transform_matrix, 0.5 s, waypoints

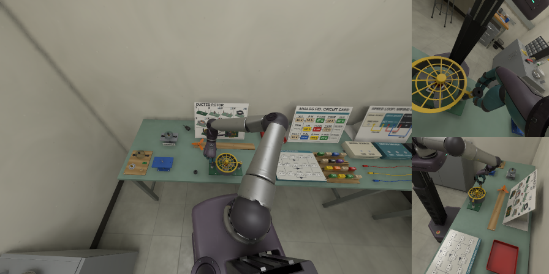R 446 21 138, 0 -1 -100, -96 29 -1, 22, tips 15 28 124, 24 65 125, 7 64 126, -10 43 56, -22 42 51. Base. Head -10 52. Camera 18 141 941, 61 -11 -79, -17 -99 0
matrix: -0.293 -0.956 0.004 0.446 -0.956 0.293 -0.007 0.021 0.005 -0.006 -1.000 0.138; gripper: 0.022; thumb: 0.015 0.028 0.124; index: 0.024 0.065 0.125; middle: 0.007 0.064 0.126; ring: -0.010 0.043 0.056; little: -0.022 0.042 0.051
base: 0.000 0.000 0.000
head: -0.173 0.907

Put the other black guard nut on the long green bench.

matrix: -1.000 -0.027 0.002 0.484 -0.027 1.000 -0.004 0.088 -0.002 -0.004 -1.000 0.145; gripper: 0.006; thumb: 0.017 0.045 0.119; index: 0.022 0.054 0.122; middle: 0.006 0.056 0.122; little: -0.021 0.042 0.051
head: -0.171 0.905
